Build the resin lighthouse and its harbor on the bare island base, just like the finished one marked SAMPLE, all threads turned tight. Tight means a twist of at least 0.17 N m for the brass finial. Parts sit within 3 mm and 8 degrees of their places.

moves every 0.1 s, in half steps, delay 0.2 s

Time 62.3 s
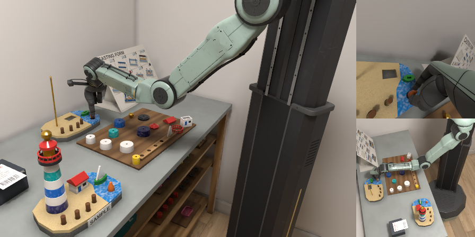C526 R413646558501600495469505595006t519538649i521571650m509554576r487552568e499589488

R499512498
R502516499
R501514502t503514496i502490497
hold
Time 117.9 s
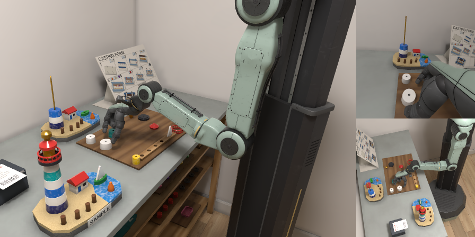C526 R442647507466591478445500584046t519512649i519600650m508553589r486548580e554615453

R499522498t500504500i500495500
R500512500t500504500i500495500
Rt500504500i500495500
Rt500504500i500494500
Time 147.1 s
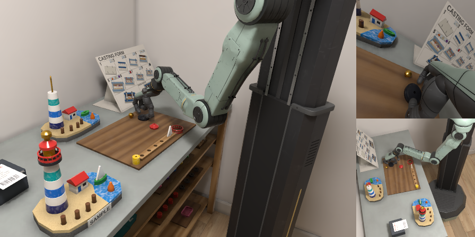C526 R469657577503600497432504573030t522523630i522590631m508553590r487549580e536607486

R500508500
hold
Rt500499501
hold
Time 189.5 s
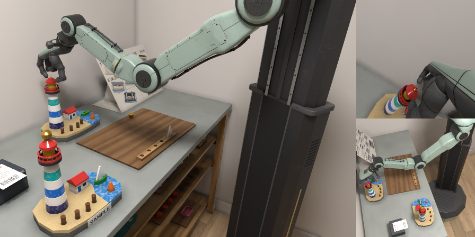C526 R383601535496600502415496553035t520520633i521593635m508554584r487550574e485577486

R516466524m500499502
R510474517
R507482510
R503492505
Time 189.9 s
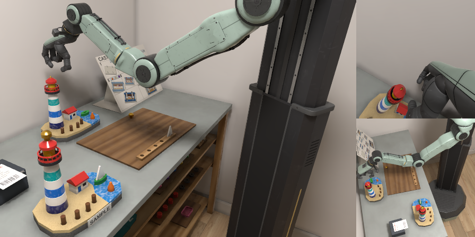C526 R386592542496600502415495553034t521520634i521593635m508552589r487548580e485574491

R501498502
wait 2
Rt500499501i500501502m500500501
Rt501494507i501508509m499501513
Rt504483513i503520514m498511537
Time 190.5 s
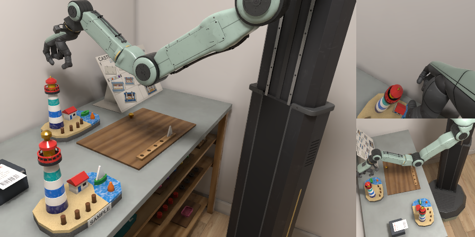C526 R387590543496600502415496553034t521520634i521593635m508552589r487548580e484573492

Rt496474512i507527511m499545554
Rt497475506i506518505m501569544
Rt498485501i507506501m502560521
Rt501494500i504503499m502528502
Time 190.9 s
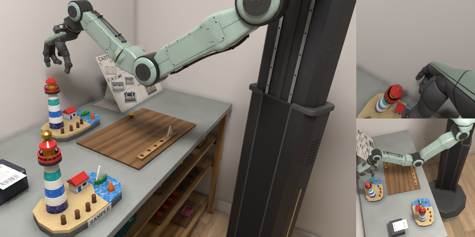C526 R387591543496600502415496553083t520497648i525620650m506579640r487548580e484573492

Rt500498500m501510499
hold
R504500500t500503501i501501499m500497500
R520506499t500506501i501498499m500492500
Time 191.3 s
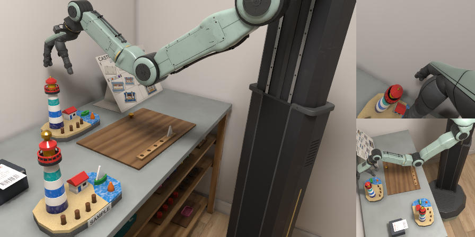C526 R387591543496600502415496553116t520487648i530621651m508624650r487548580e484573492

R541514498498500501500t500510501i500495499m500489500
R565522498t500511500i500492499m500489500
R585530497498500501500t500510500i500491499m500489500
R596534497496498502500t499510500i500491500m500489500
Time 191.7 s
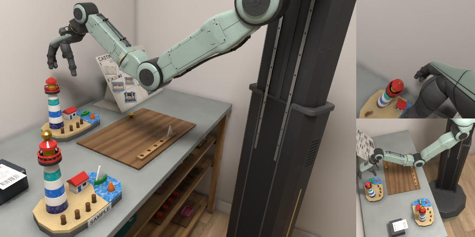C526 R393593542496600502415495553101t520496649i531616650m508615650r487548580e488577491

R599536495496498502500t499510500i500490500m500489500
R598536496496500500500t500511500i500490500m500489500
R597538494496500500500t500511500i500489500m500489500
R597538494496498500500t500510500i500489500m500489500
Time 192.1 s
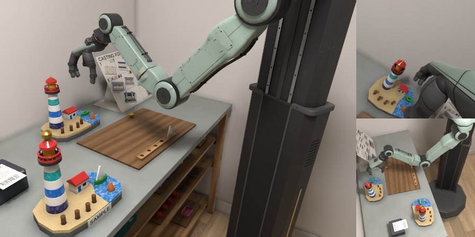C526 R417601541494600500415495553071t519510649i531601650m508599650r487548580e506594488

R599538495496498500500t500510500i500489500m500489500
R599538495496500500500t500509500i500489500m500490500
R599538493496500500500t500509500i500495500m500495500
R597538494496498500500t500504500i500495500m500497500
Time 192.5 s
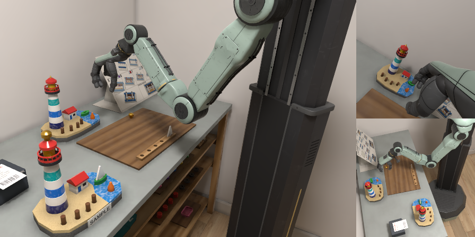C526 R436609540492600498415495552048t519521649i531589650m508587650r487548580e519602484

R598540496496498502500t500503500i500497500
R598540496t500500499i500499500
R597538494496500500500t501505499i500498499m500497499r500501499
R597538494496498500500t500501500i500499500m500499500r500501500
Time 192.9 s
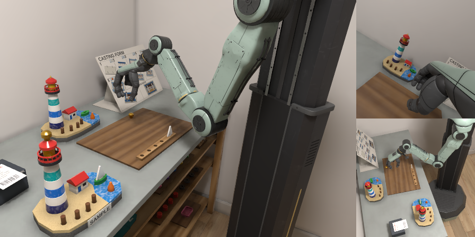C526 R458617538490599495414494551036t519527649i531583650m508582650r487548580e535610476

R597540494496498500500
R595544495t500503500i500498500m500499500r500500499
R593544496497500499500t500501500i500499500m500501500r500499500
R589542495496498502500t500501500i500501500
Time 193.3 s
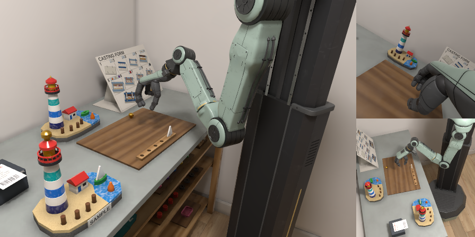C526 R482627537489599492414494551033t520530649i531581650m508581650r487549579e551614463

R582542494i500501500r500500501
R567540497497500499500
R550538498
R528532498
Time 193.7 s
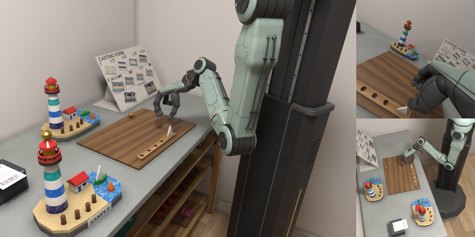C526 R498635535487599491414494550032t520531648i531582650m508582650r487548580e555615455

R511524499
R503514501
R500504500
hold
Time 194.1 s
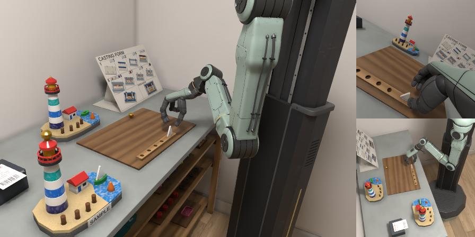C526 R504642535488599490414495550032t520531649i531582650m508582650r487549580e557615451

hold
R497514495500498500500t500501500i500499500m500499500
R495528489t500505500i500496500m500495500
R495534489
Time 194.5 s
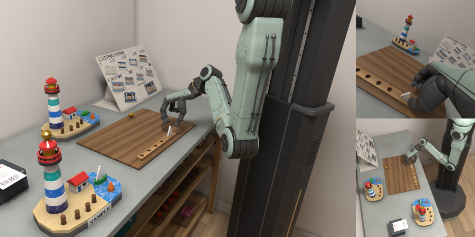C526 R504643535488599490413495550032t520531649i531581650m508582650r487549580e557615450

R496534491t500504500i500496500m500495500
R497530495t500504500i500496500m500495500
R500522500500498500500i500496500m500495500
Rt500504500i500496500m500495500
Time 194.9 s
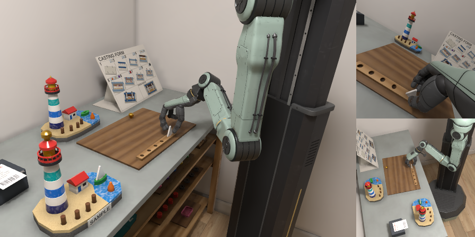C526 R503649533488599490413495550022t520536649i531577650m508576650r487549580e557615447

Rt500504500i500495500m500495500
R500500500t500504500i500495500m500495500
Rt499504500i500495500m500495500
Rt499504500i500495500m500495500
